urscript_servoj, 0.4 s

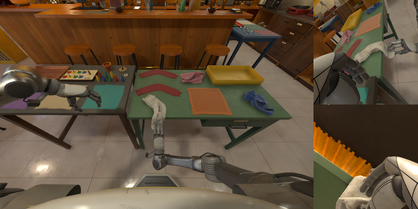R joints 21 11 -85 54 -98 -100 135, 489 0 745, 100 0 -6, 6 0 100, 23, tips 15 31 134, 25 70 135, 6 70 135, -11 71 131. L joints 8 87 -5 135 99 -58 -15, 461 343 1000, 0 0 -100, -50 87 0, 69, tips 12 -8 134, 25 -94 135, 7 -93 135, -11 -94 131. Torso joints 721. Base. Head 0 50. Camera 131 2 1415, 64 0 -77, 0 -100 0
servoj([0.3681, 0.1888, -1.4881, 0.9436, -1.7127, -1.7487, 2.3527]) # right
rq_move(198) # right
set_thumb([0.015, 0.031, 0.134]) # right
set_index([0.025, 0.070, 0.135]) # right
set_middle([0.006, 0.070, 0.135]) # right
set_ring([-0.011, 0.071, 0.131]) # right
servoj([0.1427, 1.5141, -0.0819, 2.3479, 1.7243, -1.0185, -0.2671]) # left
rq_move(85) # left
set_thumb([0.012, -0.008, 0.134]) # left
set_index([0.025, -0.094, 0.135]) # left
set_middle([0.007, -0.093, 0.135]) # left
set_ring([-0.011, -0.094, 0.131]) # left
set_torso([0.721])
set_base([0.000, 0.000, 0.0000])
set_head([-0.0016, 0.8715])

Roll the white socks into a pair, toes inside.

servoj([0.3677, 0.1877, -1.4894, 0.9389, -1.7198, -1.7577, 2.3534]) # right
rq_move(169) # right
set_thumb([0.014, 0.025, 0.134]) # right
set_index([0.025, 0.076, 0.135]) # right
set_middle([0.006, 0.076, 0.135]) # right
set_ring([-0.011, 0.077, 0.131]) # right
set_thumb([0.011, -0.008, 0.134]) # left
set_ring([-0.011, -0.095, 0.131]) # left
